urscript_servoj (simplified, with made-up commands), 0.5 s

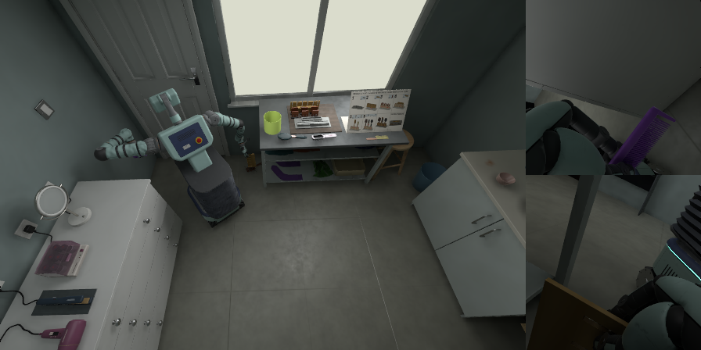R joints 21 55 -51 56 105 -78 -121, 145 -498 245, -26 -27 -93, -79 61 4, 0, tips 14 35 104, 19 46 106, 3 47 106. L joints 67 100 -50 125 148 -116 -124, 412 350 634, 6 -24 -97, 91 -38 15, 0, tips 13 -31 104, 18 -41 105, 3 -42 105. Torso joints 9. Base. Camera -1147 208 1996, 47 -32 -82, -61 -80 -4
right: servoj([0.3675, 0.9650, -0.8828, 0.9854, 1.8359, -1.3624, -2.1187])
right: rq_move(255)
right: set_thumb([0.014, 0.035, 0.104])
right: set_index([0.019, 0.046, 0.106])
right: set_middle([0.003, 0.047, 0.106])
left: servoj([1.1745, 1.7530, -0.8778, 2.1745, 2.5785, -2.0333, -2.1675])
left: rq_move(255)
left: set_thumb([0.013, -0.031, 0.104])
left: set_index([0.018, -0.041, 0.105])
left: set_middle([0.003, -0.042, 0.105])
set_torso([0.009])
set_base([0.000, 0.000, 0.0000])

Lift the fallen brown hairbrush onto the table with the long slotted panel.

right: servoj([0.3706, 0.9615, -0.9042, 1.0158, 1.8124, -1.3696, -2.0612])
right: set_thumb([0.017, 0.053, 0.096])
right: set_index([0.017, 0.035, 0.101])
right: set_middle([0.004, 0.041, 0.103])
left: set_thumb([0.015, -0.044, 0.099])
left: set_index([0.017, -0.036, 0.104])
left: set_middle([0.003, -0.039, 0.103])
